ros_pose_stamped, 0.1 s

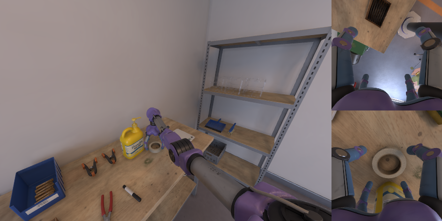R 787 -355 51, 0 0 -100, -32 95 0, 150, tips 0 -85 179, 84 0 179, 0 85 179, -85 0 179. L 329 364 397, 0 0 -100, 0 -100 0, 195, tips 0 110 179, 110 0 179, 0 -110 179, -110 0 179. Camera 99 -48 666, 79 -47 -39, -52 -86 0
right_pose: {position: {x: 0.7866, y: -0.3549, z: 0.0510}, orientation: {x: 0.163, y: -0.987, z: 0.000, w: 0.002}}
right_gripper: {position: 0.1497}
right_thumb: {thumb_x: 0.0000, thumb_y: -0.0845, thumb_z: 0.1792}
right_index: {index_x: 0.0839, index_y: 0.0005, index_z: 0.1791}
right_middle: {middle_x: -0.0005, middle_y: 0.0848, middle_z: 0.1792}
right_ring: {ring_x: -0.0850, ring_y: 0.0001, ring_z: 0.1791}
left_pose: {position: {x: 0.3285, y: 0.3637, z: 0.3973}, orientation: {x: 1.000, y: 0.000, z: 0.000, w: 0.000}}
left_gripper: {position: 0.1954}
left_thumb: {thumb_x: 0.0000, thumb_y: 0.1098, thumb_z: 0.1788}
left_index: {index_x: 0.1099, index_y: 0.0000, index_z: 0.1788}
left_middle: {middle_x: 0.0000, middle_y: -0.1099, middle_z: 0.1788}
left_ring: {ring_x: -0.1099, ring_y: 0.0000, ring_z: 0.1788}

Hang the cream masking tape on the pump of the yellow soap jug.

right_pose: {position: {x: 0.7822, y: -0.3545, z: 0.0450}, orientation: {x: 0.163, y: -0.987, z: 0.000, w: 0.001}}
right_gripper: {position: 0.1380}
right_thumb: {thumb_x: 0.0000, thumb_y: -0.0735, thumb_z: 0.1792}
right_index: {index_x: 0.0739, index_y: 0.0004, index_z: 0.1791}
right_middle: {middle_x: -0.0005, middle_y: 0.0748, middle_z: 0.1792}
right_ring: {ring_x: -0.0750, ring_y: 0.0001, ring_z: 0.1791}
